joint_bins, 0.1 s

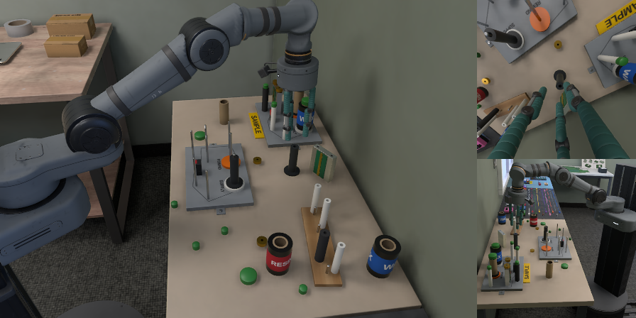R joints 14 2 55 38 -37 103 -24, 683 -198 149, 0 -8 -100, 41 91 -7, 43. Torso joints 711. Base. Camera 11 -723 718, 52 58 -62, 75 -66 0

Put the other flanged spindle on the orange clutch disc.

130 127 128 132 134 120 117 86 128 128 128 128
